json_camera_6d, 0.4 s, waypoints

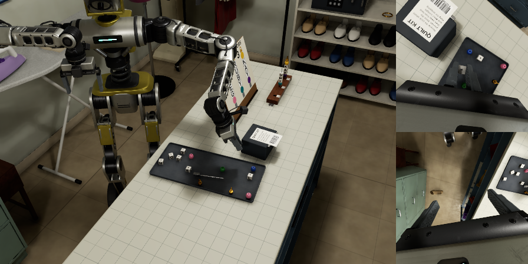R -422 -160 1431, 4 77 64, 100 -7 2, 110. L 158 51 1483, 48 69 54, -6 64 -77, 17. Base. Camera 1113, -4 -77 -64
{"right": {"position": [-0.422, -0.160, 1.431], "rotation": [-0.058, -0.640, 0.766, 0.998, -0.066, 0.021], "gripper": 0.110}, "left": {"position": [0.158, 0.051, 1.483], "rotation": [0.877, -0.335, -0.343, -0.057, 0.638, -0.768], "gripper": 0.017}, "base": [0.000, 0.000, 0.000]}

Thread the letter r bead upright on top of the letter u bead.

{"right": {"position": [-0.422, -0.161, 1.431], "rotation": [-0.058, -0.640, 0.766, 0.998, -0.065, 0.021], "gripper": 0.110}, "left": {"position": [0.202, -0.029, 1.539], "rotation": [0.874, -0.454, -0.174, 0.176, 0.630, -0.757], "gripper": 0.011}, "base": [0.000, 0.000, 0.000]}
